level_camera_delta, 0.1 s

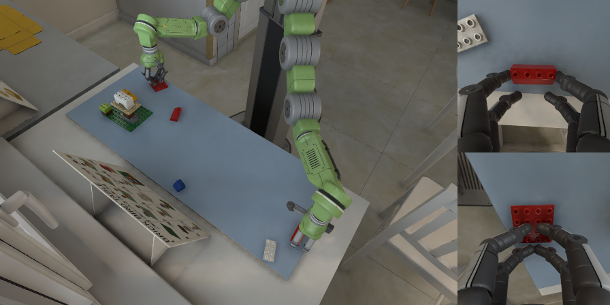R -274 885 1023, 0 100 0, -81 0 -58, 7, tips 18 -11 146, 18 12 147, -18 7 144, -18 -6 144. L 289 888 327, 0 100 0, 55 0 83, 60, tips 19 37 147, 18 -39 147, -18 -27 147, -18 25 146. Base. Camera 919, 5 81 58, 100 -6 0

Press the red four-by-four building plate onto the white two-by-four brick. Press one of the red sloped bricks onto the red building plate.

R500502501500500500493t500519490i500470484m500478487r500522487 L500499500500500500482t500465488i500547482m500537482r500463482 B500500500
